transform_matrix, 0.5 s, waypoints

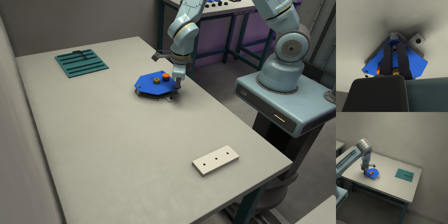R 449 -145 48, 0 0 -100, 61 79 0, 9. Base. Camera 924 502 543, -44 -65 -62, -85 52 6
matrix: -0.791 0.611 0.002 0.449 0.611 0.791 0.000 -0.145 -0.001 0.001 -1.000 0.048; gripper: 0.009
base: 0.000 0.000 0.000

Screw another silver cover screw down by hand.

matrix: -0.464 0.886 0.001 0.448 0.886 0.464 0.000 -0.143 -0.001 0.001 -1.000 0.048; gripper: 0.000
